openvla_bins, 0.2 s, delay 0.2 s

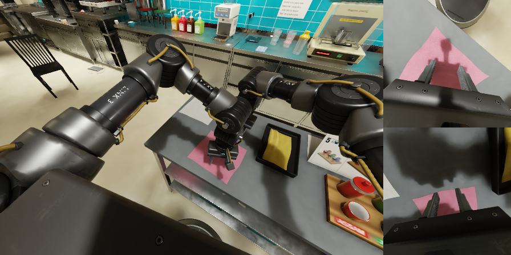R 231 19 682, 0 66 75, 79 46 -41, 40. L 119 150 592, 0 66 75, -99 -12 11, 54. Base. Head 20 49. Camera 594, 0 -66 -75

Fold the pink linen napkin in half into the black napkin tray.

120 132 129 128 128 128 92 119 128 127 128 146 149 103 128 128 128 128 128
